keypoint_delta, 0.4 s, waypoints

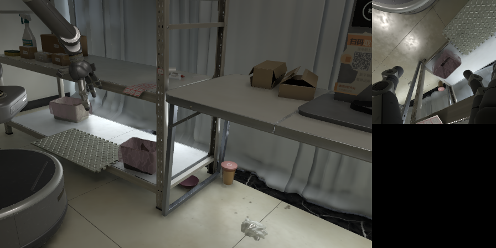R -419 409 1347, 22 97 7, -10 -5 99, 141, tips 0 -84 177, 30 125 157, 0 81 179, -30 125 157. Camera 957, 1 36 93, 100 -3 0

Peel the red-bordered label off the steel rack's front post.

R523486476525492537543484480t500512499i500500500m500482499r500500500
